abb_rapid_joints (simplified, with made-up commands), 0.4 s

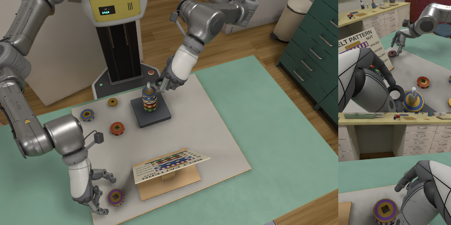R joints 73 44 -57 52 -116 49 -116, 887 -211 869, 23 45 -86, 88 -48 -1, 49, tips 11 6 134, 16 96 135, 7 47 80, -11 43 71. L joints 70 50 -44 111 84 -66 53, 640 31 1007, -25 -43 -87, -87 49 0, 19, tips 15 -24 122, 18 -71 123, 7 -48 68, -11 -45 61. Torso joints 581. Base. Camera 1077 -111 1561, -49 20 -84, 34 94 3
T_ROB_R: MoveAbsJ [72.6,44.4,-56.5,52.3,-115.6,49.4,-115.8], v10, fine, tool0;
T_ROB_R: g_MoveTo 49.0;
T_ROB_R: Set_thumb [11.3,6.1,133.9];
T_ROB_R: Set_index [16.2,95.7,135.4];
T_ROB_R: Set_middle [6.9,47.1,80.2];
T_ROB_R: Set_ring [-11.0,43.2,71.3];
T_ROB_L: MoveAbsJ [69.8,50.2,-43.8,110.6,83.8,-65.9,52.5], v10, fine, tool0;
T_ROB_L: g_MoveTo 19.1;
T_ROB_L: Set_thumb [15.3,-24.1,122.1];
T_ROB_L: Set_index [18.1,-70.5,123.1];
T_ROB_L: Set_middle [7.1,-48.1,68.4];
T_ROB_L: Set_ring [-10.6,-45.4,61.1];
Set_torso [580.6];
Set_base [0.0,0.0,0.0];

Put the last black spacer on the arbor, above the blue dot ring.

T_ROB_R: MoveAbsJ [72.6,44.4,-56.9,52.7,-116.6,49.3,-114.4], v10, fine, tool0;
T_ROB_R: g_MoveTo 49.1;
T_ROB_R: Set_thumb [11.5,5.9,133.8];
T_ROB_R: Set_middle [6.9,47.2,79.9];
T_ROB_R: Set_ring [-11.0,43.9,70.8];
T_ROB_L: MoveAbsJ [71.3,48.9,-43.7,110.0,83.6,-66.8,53.9], v50, fine, tool0;
T_ROB_L: g_MoveTo 4.8;
T_ROB_L: Set_thumb [15.3,-27.5,121.0];
T_ROB_L: Set_index [18.1,-67.1,122.0];
T_ROB_L: Set_middle [7.1,-48.1,71.1];
T_ROB_L: Set_ring [-10.6,-45.3,62.4];
Set_base [-0.1,0.0,0.0];
